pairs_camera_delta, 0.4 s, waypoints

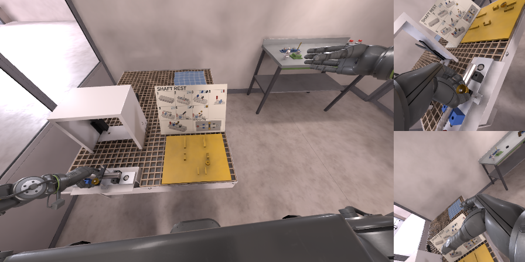R 302 -196 338, -89 -18 41, 44 -54 72, 81, tips 13 -10 103, 18 89 104, 3 90 105, -11 90 102, -24 88 86. L -435 215 560, 0 62 79, -42 71 -56, 17, tips 17 -24 104, 21 -54 105, 3 -53 105, -8 -34 48, -18 -34 44. Base. Camera 1599, 0 -62 -79

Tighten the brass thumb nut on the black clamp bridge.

R: position x=+0 y=+0 z=+0 rotation rx=+0.1 ry=+0.0 rz=+0.0 | L: position x=+1 y=+0 z=-1 rotation rx=-0.1 ry=+8.2 rz=+10.6 grip=-16 thumb thumb_x=-6 thumb_y=-29 thumb_z=-13 index index_x=-4 index_y=+18 index_z=-7 middle middle_x=+1 middle_y=+14 middle_z=-7 ring ring_x=-1 ring_y=-1 ring_z=-1 little little_x=+0 little_y=-1 little_z=-1 | base forward=+0 left=+0 turn_left=+0.0
